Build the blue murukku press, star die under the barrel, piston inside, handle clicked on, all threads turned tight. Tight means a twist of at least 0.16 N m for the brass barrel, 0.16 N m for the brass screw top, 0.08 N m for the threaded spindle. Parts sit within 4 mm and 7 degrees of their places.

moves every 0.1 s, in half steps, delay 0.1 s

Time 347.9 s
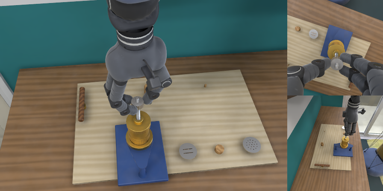C554 R496621338500600500402500482017t500480676i515519678m485519678e605519326

R501500494500588500500e486512508
R500500493502588499500e483496497
R500500493502588499500
R500500493500576500500e484520512
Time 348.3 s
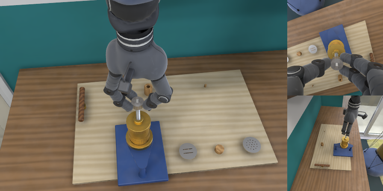C554 R496621337500600500411500545017t500480676i515519678m485520678e605519326

R501500494500544500500
hold
R501498494500502500500
hold
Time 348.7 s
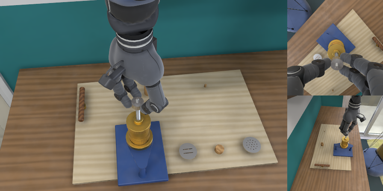C554 R496621337500600500427500568017t500481676i515520678m485520678e606519326

hold
R500500497500500500500
hold
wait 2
R499500496502496499500t500507498i500494499m500493498e480502500
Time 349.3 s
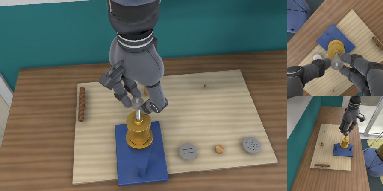C554 R496621337499600500427500569017t500481676i515520678m485520678e606520326

R499500496502490499500t500502499i500498499m500498499e477490492
R499498496499472498500t500499500i500501500m500501500
R500500497499450498500t500498500i500502500m500502500
R500500500500426500500t500497500i500503500m500503500e482496496
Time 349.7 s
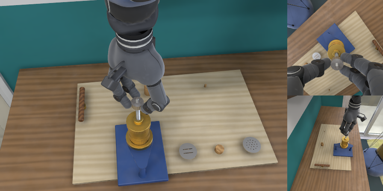C554 R496621337500600500415500553020t500479676i515522678m485521678e605516324

R499500498500410500500t500496500i500504500m500504500
R499500498500402500500e481490491
R500500500499400498500t500497500
R498498501499400498500t500498500m500501500e479488488
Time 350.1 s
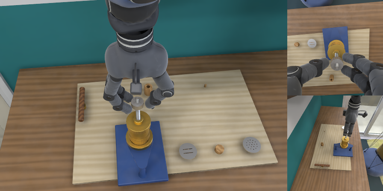C554 R496621338500600500401500487028t500475676i515525678m485525678e605511320

R497500500497400500500t500498500m500501500
R497500500500400500500e478486486
R497500500500400500500
R496500498500400500500e474486484
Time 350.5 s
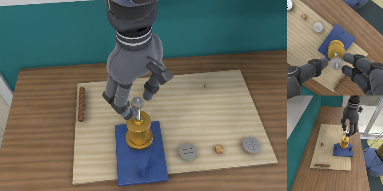C554 R496621338500600500435500424030t500473676i515525678m485526678e603506316

R496500498500400500500
R495500496500398500500e471486484
R495500496498396501500
R496500498499394498500e467484482
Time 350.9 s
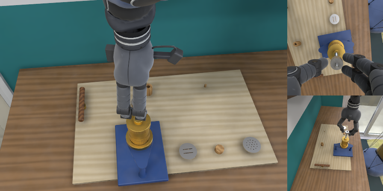C554 R495621339500600500494500400030t500473676i515525678m485526678e602502312

R498500497500396500500
R495500494500396500500e468482479
R496500495500396500500e466484477
R496500495500398500500
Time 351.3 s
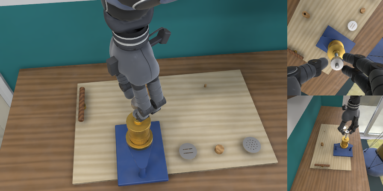C554 R494621338500600501572500431030t500473676i515525678m485526678e597494303

R498500494497396500500e468488479
R500500493497396500500
R500500493500394500500
R500500493500392500500e462486475
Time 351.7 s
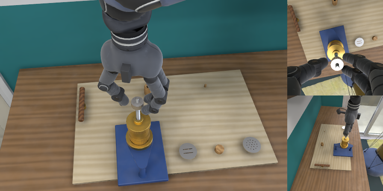C554 R494621338501600500600499500030t500473676i515525678m485526678e594488296

R500500493500392500500
R500500493498390501500e460488472
R501500494498394501500
R504498495500398500500e465498486
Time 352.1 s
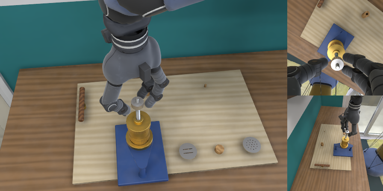C554 R494621337500600500570500571030t500473676i515526678m485526678e589482286

R504500495500404500500t500504500i500495500m500495500e479512512
R502502496499416498500e495528541
R502502496497434500500i500495500m500495500e503538555
R500500497498456501500t500504500i500495500m500495500e502536550
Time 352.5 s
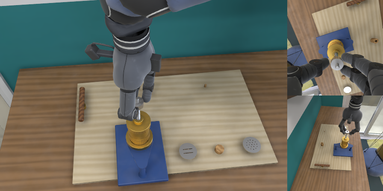C554 R495621337500600500517500599023t500477676i515522678m485522678e592483289

R499500496500484500500t500504501i500499500m500501500e500540554
R496500495502520499500t500501501e504554571
R496502495502552499500t500502499i500496499m500496499e510570586
R496502498500580500500t500506497i500492498m500491498
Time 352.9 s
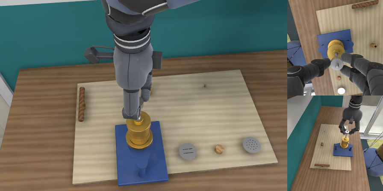C554 R495621337500600501526499597021t500479677i515521678m485522678e597491300

R496502498500598500500t500510495i500490496m500488496
R495500496502604499500i500492497m500491497
R495500496502604499500t500511496i500492497m500490497
R496500498500604500500
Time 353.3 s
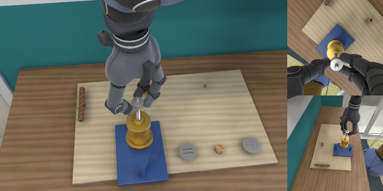C554 R495621337500600500584499555017t500480676i515519678m485520678e600499308

R496500498501602502500i500491497e489542540
R499500498503602500500
R498500497502602499500
R497500500500602500500
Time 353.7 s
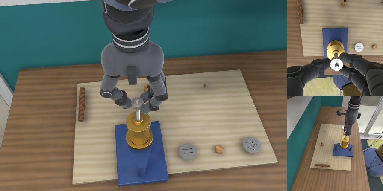C554 R495621338500600500599500483017t500480676i515519678m485519678e601505315

R499500498501596502500e486528522
R499500498501590502500
R499500498502592499500e484526519
R499500498500598500500
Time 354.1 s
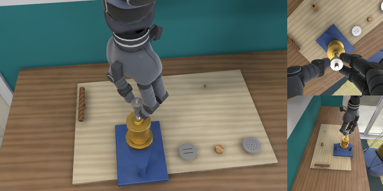C554 R495621338500600500565500424017t500480676i515519678m485519678e603509318

R500500497502600499500
R500500497503600500500e490538527
R500500497503600500500
R502500496500600500500e489536525
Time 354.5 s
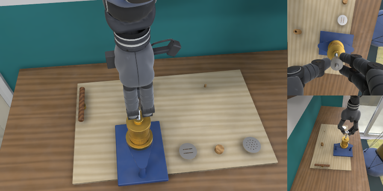C554 R495621339500600501498501400017t500480676i515518678m485519678e604514322

R500500497500598500500
R501500494502598499500
R501500494503598500500e489534523
R501500494501598502500
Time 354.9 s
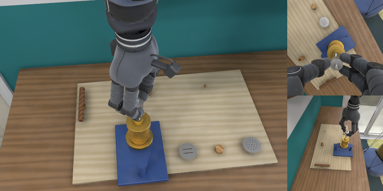C554 R496622338500600500432500426017t500480676i515518678m485519678e605519326

R501500494500596500500e487528517
R501500494500592500500e482502498
R500500493502590499500e482498498
R500500493502592499500
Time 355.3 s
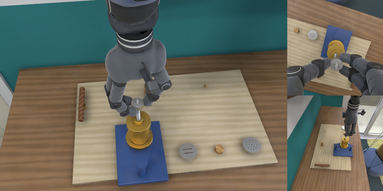C554 R496622338500600500401500486017t500480676i515518678m485519678e605519326

R500500493500596500500e485526516
R500500493500594500500e484502499
R500500493502590499500e483500497
R500500493502578499500
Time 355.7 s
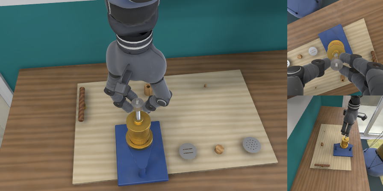C554 R496622337500600500414500551017t500480676i515518678m485519678e605519326

R499500496500546500500
hold
hold
Rt500509497i500493498m500491497e483498497
